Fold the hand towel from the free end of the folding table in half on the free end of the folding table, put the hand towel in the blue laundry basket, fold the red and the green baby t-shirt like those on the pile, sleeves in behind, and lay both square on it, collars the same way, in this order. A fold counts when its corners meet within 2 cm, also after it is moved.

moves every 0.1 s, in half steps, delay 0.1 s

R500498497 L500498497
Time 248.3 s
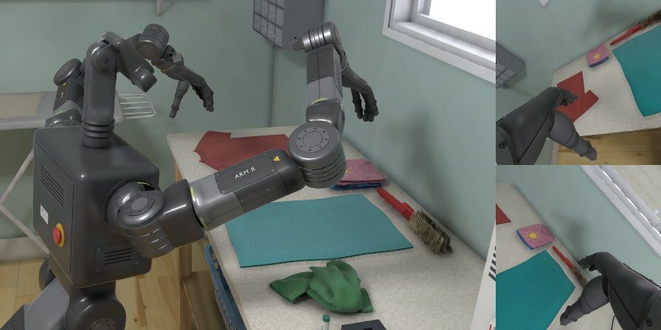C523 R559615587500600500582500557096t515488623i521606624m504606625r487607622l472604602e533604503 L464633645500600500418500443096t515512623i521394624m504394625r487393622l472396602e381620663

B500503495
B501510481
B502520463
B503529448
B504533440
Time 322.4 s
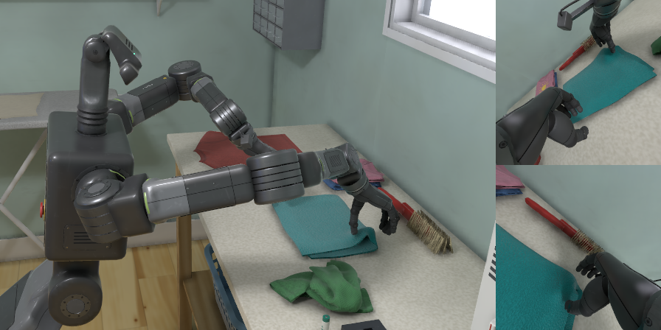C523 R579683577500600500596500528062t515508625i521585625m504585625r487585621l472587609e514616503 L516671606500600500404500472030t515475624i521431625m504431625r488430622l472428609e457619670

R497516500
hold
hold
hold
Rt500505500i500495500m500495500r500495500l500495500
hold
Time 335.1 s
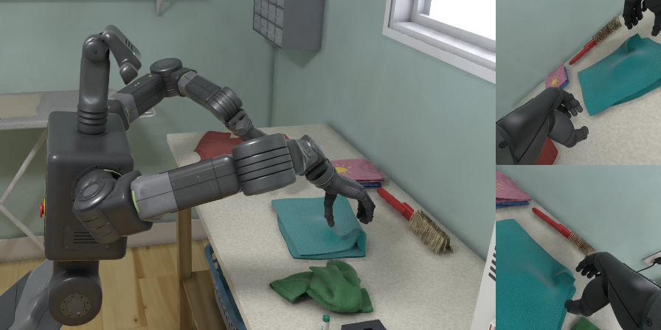C523 R563671569511599503595489528060t515509624i521585625m504584625r488585621l473587609e508603489 L513668625500600500404500472030t515475624i521431625m504431625r488430622l472428609e442620682

R446472486497500509500 L488498564
R445476485497500511500 L489498562
R446474486497500511500 L489496562
R449476486497500509500 L491498558
R466484489 L493498538
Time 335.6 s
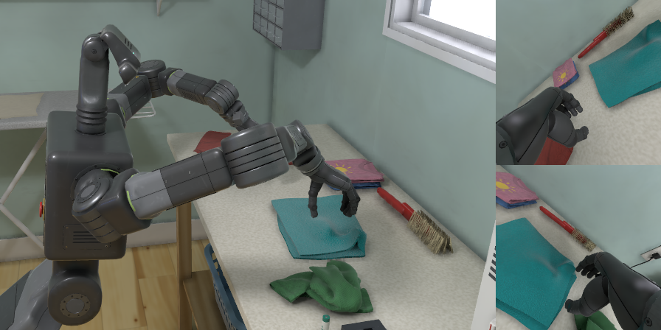C523 R549664566502600500596498528060t515509624i521585625m504584625r488585621l473587609e503596483 L510668642500600500404500472030t515475624i521431625m504431625r488430622l472428609e426625689

R487492496500500503500
hold
hold
hold
R497498497
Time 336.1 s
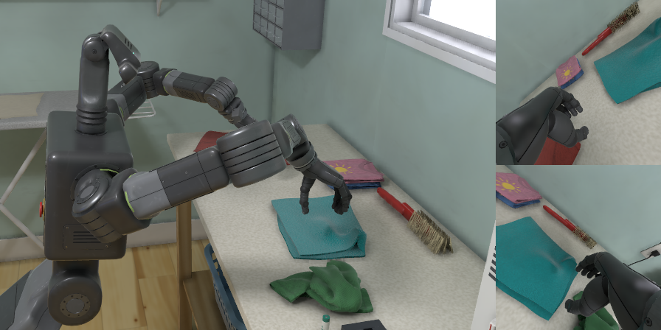C523 R546663565500600500596500528060t515509624i521585625m504584625r488585621l473587609e503596483 L510668646500600500404500472030t515475624i521431625m504431625r488430622l472428609e425625690

hold
L497496497
hold
hold
hold
B497500500
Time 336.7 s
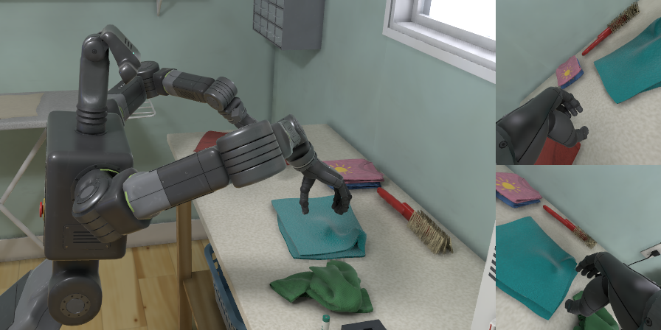C523 R546663565500600500596500528060t515509624i521585625m504584625r488585621l473587609e503596483 L509668646500600500404500472030t515475624i521431625m504431625r488430622l472428609e425625690

B486500500
B472500500
B459500500
R487490496 B449499500
B442499499
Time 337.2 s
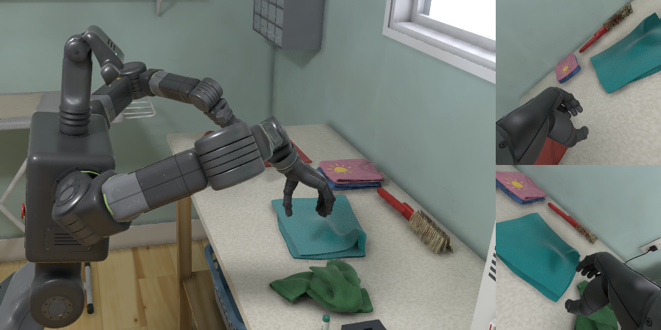C523 R533663561500600500596500528060t515509624i521585625m504584625r488585621l473587609e492596479 L497668642500600500404500472030t515475624i521431625m504431625r488430622l472428609e414625687

B440500499
B444500500
B451500500
B462500500
B474500500
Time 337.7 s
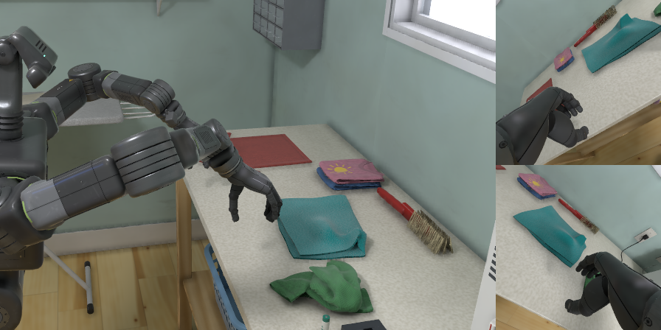C523 R502662551500600500596500528060t515509624i521585625m504584625r488585621l473587609e459596469 L465668632500600500404500472030t515475624i521431625m504431625r488430622l472428609e382625677

L506502500500500500500 B488499500
hold
hold
hold
hold
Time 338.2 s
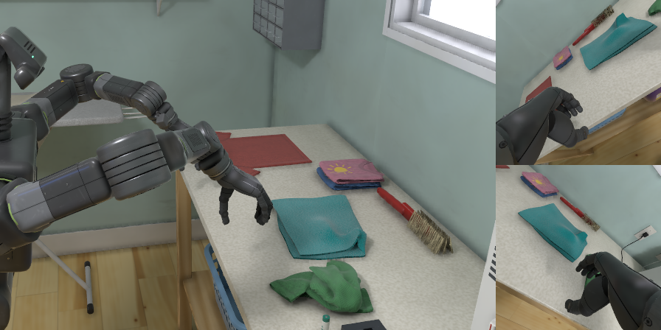C523 R501663551500600500596500528060t515509624i521585625m504584625r488585621l473587609e456596468 L464669631500600500404500472030t515475624i521431625m504431625r488430622l472428609e379625676

hold
hold
hold
hold
hold
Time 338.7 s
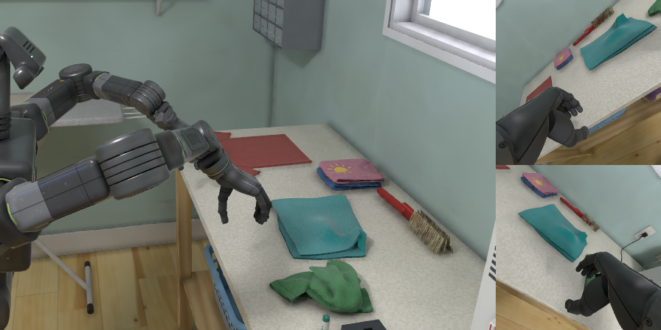C523 R500663551500600500596500528060t515509624i521585625m504584625r488585621l473587609e456596468 L463668631500600500404500472030t515475624i521431625m504431625r488430622l472428609e379625676

R496498501501500501500
R492500506504500504500
R490504513509502508500
R487506521514504514500e506506506
R485508530520504517500e504504507
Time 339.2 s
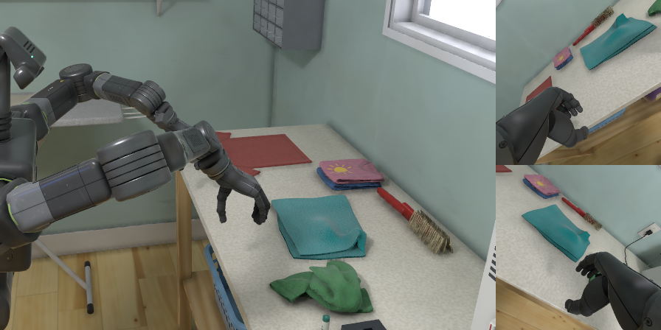C523 R498664554494600506596504527060t515509624i521585625m504584625r488585621l473587609e457597469 L463668631500600500404500472030t515475624i521431625m504431625r488430622l472428609e379625676

R483508537524506521500e506506508
R479506544529508525500e510512510
R478502551533510529500e511514511
R478498557536512532500e513518510
R479494561540514536500e514522511
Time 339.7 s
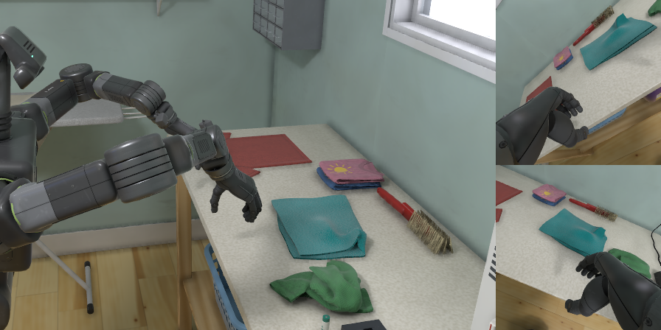C523 R493665565475592528595519523060t515509624i521585625m504584625r488585621l473587609e459599471 L463668631500600500404500472030t515475624i521431625m504431625r488430622l472428609e379625676

R484484568546518539500e514522511
R488476572549522542500e514522514
R497466575551526545500e514522517
R508458572554530548500e516528515
R525448569559536552500e516530515
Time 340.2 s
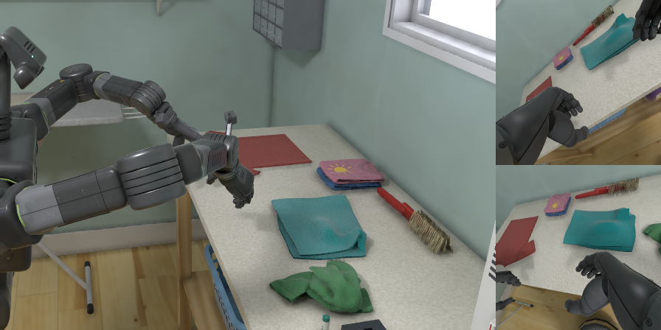C523 R489659586455558568587546519060t515509624i521585625m504584625r488585621l473587609e462604475 L463668631500600500404500472030t515475624i521431625m504431625r488430622l472428609e379625676

R542444560560542553500e517536517
R559440552561546555500e516536515
R575442537561550557500e516536518
R589444523561554563500e511530517
R586460509557554576500
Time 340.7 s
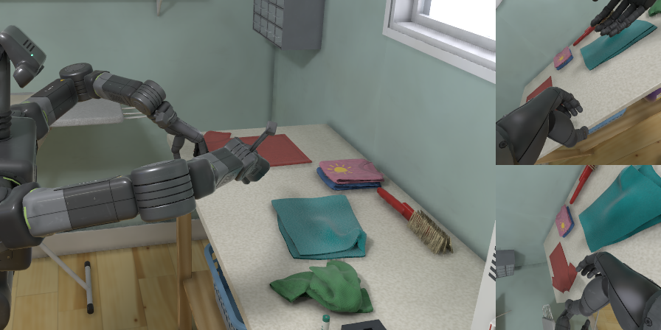C523 R505642601476493597563574521060t515509624i521585625m504584625r488585621l473587609e466612479 L463668631500600500404500472030t515475624i521431625m504431625r488430622l472428609e379625676

R575466503555550587500 L499496499
R561470501555544598500
R554484497555540604500
R551494494556538608500
R551506491558538610500
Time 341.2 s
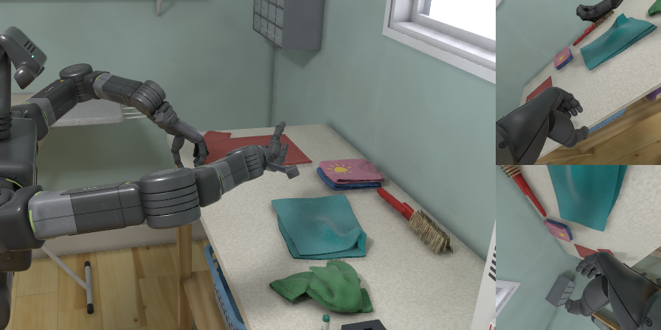C523 R526634602542457580503588547060t515509624i521585625m504584625r488585621l473587609e468618484 L463668631500600500404500472030t515475624i521431625m504431625r488430622l472428609e379625676

R545518491556538608500
R537528491556536611500
R528534491556536611500
R518540496558536610500e504522518
R508544500556534608500e506526520
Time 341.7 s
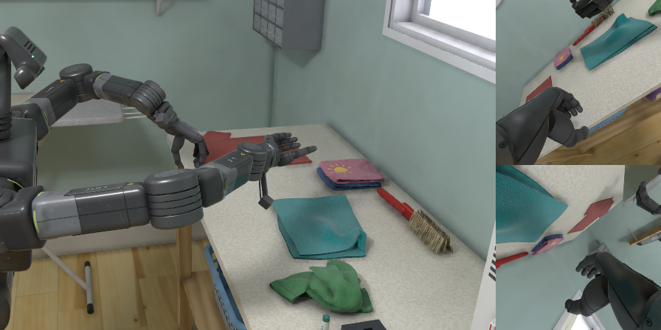C523 R538644599592505539461522589060t515509624i521585625m504584625r488585621l473587609e469622490 L463668631500600500404500472030t515475624i521431625m504431625r488430622l472428609e379625676

R499546504555532607500
R490542507553534606500
R486542506551538608500e502514518
R496536487541546601500e502504518
R508524463522554583500e499498510
